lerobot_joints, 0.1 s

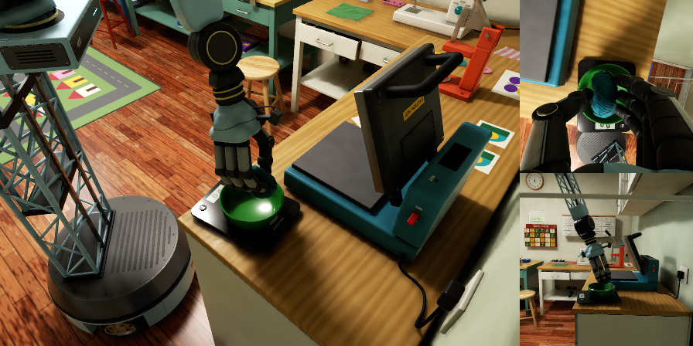R joints 36 39 -2 119 122 -5 -30, 564 -421 129, 22 -28 -94, -65 -75 7, 39, tips 0 -35 176, 30 22 178, 0 27 179, -30 24 178. Torso joints 697. Camera 504 -961 668, 9 71 -70, 99 -14 -1
{"j1.pos": 36.1, "j2.pos": 39.0, "j3.pos": -1.9, "j4.pos": 118.7, "j5.pos": 122.2, "j6.pos": -4.6, "j7.pos": -30.1, "grip.pos": 26, "thumb_x.pos": 0.0, "thumb_y.pos": -35.2, "thumb_z.pos": 176.1, "index_x.pos": 30.3, "index_y.pos": 22.0, "index_z.pos": 178.4, "middle_x.pos": 0.0, "middle_y.pos": 27.0, "middle_z.pos": 178.8, "ring_x.pos": -30.3, "ring_y.pos": 23.8, "ring_z.pos": 178.0, "t1.pos": 696.7}

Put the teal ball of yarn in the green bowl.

{"j1.pos": 34.3, "j2.pos": 40.9, "j3.pos": -5.2, "j4.pos": 118.3, "j5.pos": 121.4, "j6.pos": -1.8, "j7.pos": -29.0, "grip.pos": 16, "thumb_x.pos": 0.0, "thumb_y.pos": -33.2, "thumb_z.pos": 175.1, "index_x.pos": 30.3, "index_y.pos": 20.8, "index_z.pos": 177.8, "middle_x.pos": 0.0, "middle_y.pos": 24.0, "middle_z.pos": 177.8, "ring_x.pos": -30.3, "ring_y.pos": 23.1, "ring_z.pos": 177.4, "t1.pos": 696.8}
